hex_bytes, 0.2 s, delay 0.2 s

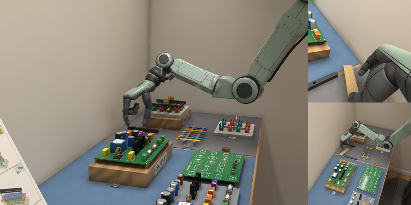R -60 403 1534, 0 98 -19, -95 -5 -30, 30, tips 20 22 149, 19 90 150, 8 52 89, -13 48 80. Base. Camera 1320, 0 21 98, 100 -2 0

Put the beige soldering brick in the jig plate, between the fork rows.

8178237FE8387A8706BDE800800800800800800800800800800800800800800800
